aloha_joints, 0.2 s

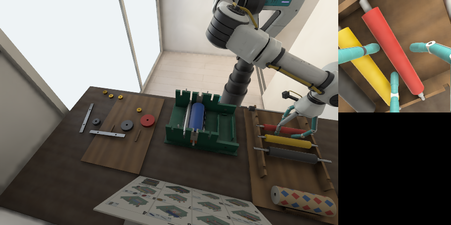R joints 99 6 -108 83 -83 73 135, 484 125 47, 0 0 -100, -49 87 0, 60, tips 0 -36 200, 32 18 200, -31 18 199. Torso joints 309. Base. Camera 947 -266 644, -61 -17 -77, -22 97 -4
[1.724, 0.106, -1.892, 1.448, -1.445, 1.272, 2.364, 0.34, 0.000, -0.036, 0.200, 0.032, 0.018, 0.200, -0.031, 0.018, 0.199, 0.309, 0.000, 0.000, 0.000]

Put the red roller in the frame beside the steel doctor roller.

[1.724, 0.106, -1.892, 1.448, -1.445, 1.272, 2.363, 0.20, 0.000, -0.023, 0.200, 0.021, 0.011, 0.201, -0.019, 0.011, 0.199, 0.309, 0.000, 0.000, 0.000]
